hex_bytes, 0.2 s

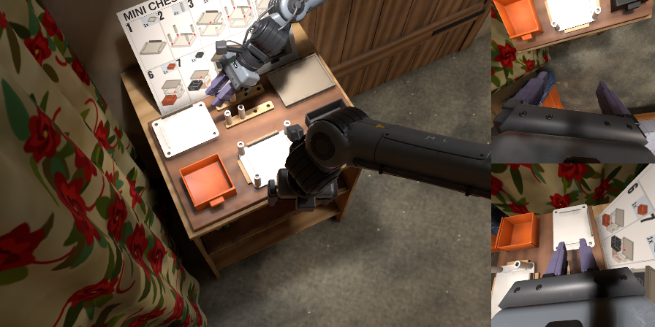R -143 1014 640, -68 66 -33, -44 0 90, 26. L 46 891 323, -7 99 11, 100 7 2, 94. Base. Camera 1887, -6 91 41, 100 7 0

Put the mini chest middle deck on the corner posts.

90696F9667E87B8830B98800800800800800800000800800800
